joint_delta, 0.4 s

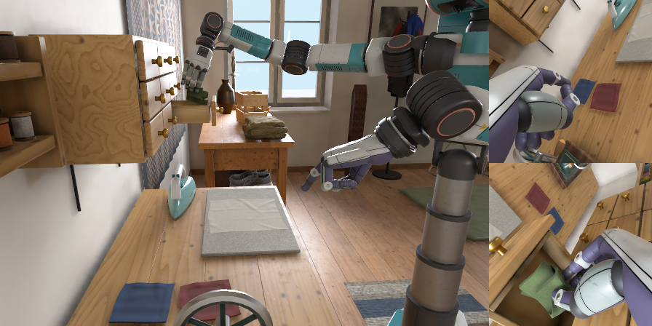R joints 54 85 -23 54 93 -87 -83, 395 -749 465, 12 -37 -92, 74 65 -16, 11, tips 19 33 124, 22 60 122, 4 59 124, -12 58 119, -27 76 107. L joints 67 3 -46 52 75 -70 -50, 651 -100 328, 9 -13 -99, -17 97 -14, 0, tips 33 -78 94, 29 -110 116, 5 -29 74, -8 -26 69, -19 -28 64. Torso joints 529. Camera 1149 123 570, -72 -62 -31, -65 76 0

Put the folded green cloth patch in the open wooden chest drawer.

R450492503463536528411489t499504499i500497499m500499500l500500500 L500500500501500500500500t500500500i500501500m500500500r500500501l501499500
